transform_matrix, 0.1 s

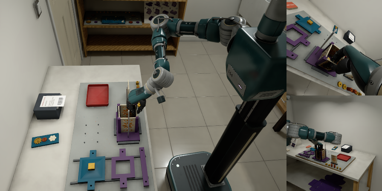R 465 -91 137, 0 0 -100, 100 -10 0, 0, tips 15 39 124, 24 53 125, 6 54 125, -10 40 64, -21 39 57. Base. Camera 609 552 916, -18 -68 -71, -98 20 6
matrix: 0.100 0.995 -0.002 0.465 0.995 -0.100 -0.001 -0.091 -0.001 -0.002 -1.000 0.137; gripper: 0.000; thumb: 0.015 0.039 0.124; index: 0.024 0.053 0.125; middle: 0.006 0.054 0.125; ring: -0.010 0.040 0.064; little: -0.021 0.039 0.057
base: 0.000 0.000 0.000

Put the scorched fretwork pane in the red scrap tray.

matrix: 0.100 0.995 -0.002 0.465 0.995 -0.100 -0.001 -0.091 -0.001 -0.002 -1.000 0.141; thumb: 0.016 0.051 0.120; index: 0.023 0.047 0.122; middle: 0.006 0.048 0.122; ring: -0.010 0.040 0.061; little: -0.020 0.040 0.054
